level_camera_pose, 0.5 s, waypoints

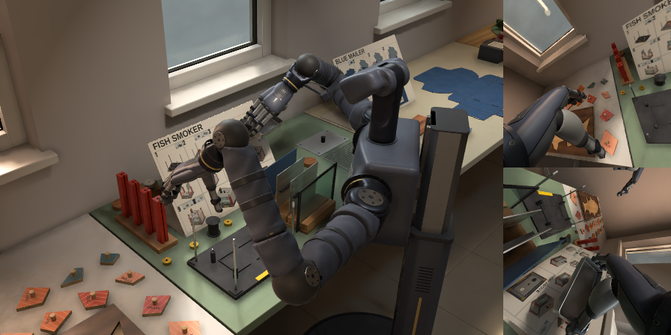R 26 800 1551, -46 84 27, -52 -1 -85, 96, tips 17 -24 117, 21 113 120, 4 111 124, -12 110 120, -29 104 102. L -137 731 1039, 0 100 0, 91 0 -41, 96, tips 15 12 123, 21 -106 124, 4 -106 125, -13 -107 122, -28 -104 102. Base. Camera 1062, -1 53 85, 100 1 0
R506700638454584527448499415096t500500500i500500500m500500500r500500500l500500500 L466683510500600500591500459096t500500500i500500500m500500500r500500500l500500500 B500500500

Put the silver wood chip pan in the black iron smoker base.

R491699603461588527438497422096t494507501i500492503m500490501r501489503
